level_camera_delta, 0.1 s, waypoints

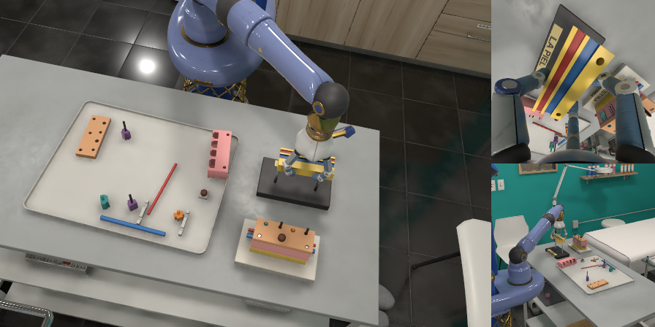R 232 872 575, 1 100 0, -15 0 -99, 60, tips 0 -47 147, 27 18 146, -30 18 146. Base. Camera 1805, 8 83 55, 100 -9 0

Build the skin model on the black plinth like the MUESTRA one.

R498503505499500500485t500513498i497491498m500493499 B500499500
